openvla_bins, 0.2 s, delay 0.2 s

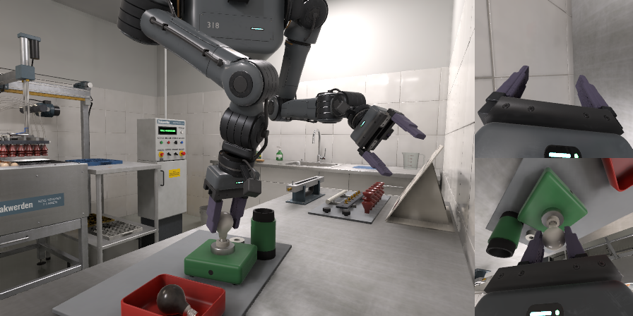R -29 133 589, -19 91 37, -85 3 -53, 42. L 351 -10 617, 25 64 -73, -36 76 54, 94. Base. Camera 282, 1 -100 -7

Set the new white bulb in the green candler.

127 128 128 128 212 134 97 128 128 128 128 128 128 255 128 128 128
